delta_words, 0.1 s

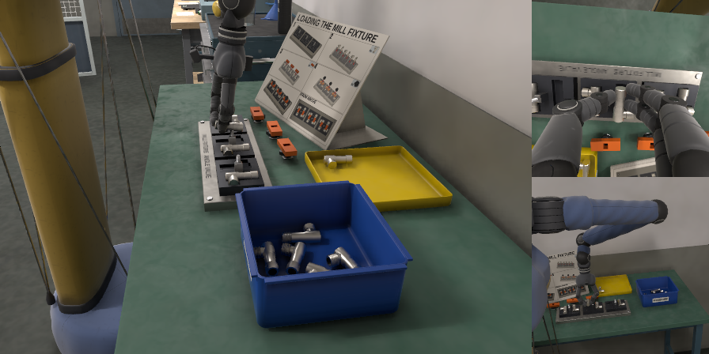R -99 365 949, -15 99 -2, -16 0 99, 13, tips 0 -18 176, 15 18 178, -15 17 178. Base. Camera 456, 0 47 88, 100 0 0

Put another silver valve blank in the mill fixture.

R down 1 tipaway 1 close 13t500522490i500481492m500482492 B500500500
